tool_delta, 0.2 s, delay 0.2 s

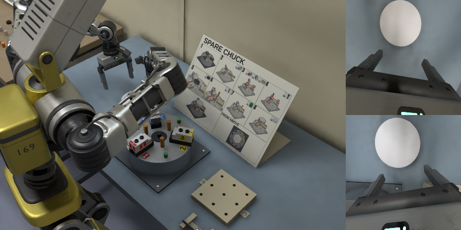R -88 973 1149, -14 99 8, 51 0 86, 106. L -220 954 1235, 12 98 -16, -80 0 -61, 106. Base. Camera 1032, 0 68 74, 100 1 0

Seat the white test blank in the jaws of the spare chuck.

R500500500500500500500 L509505515507497457500 B500500500
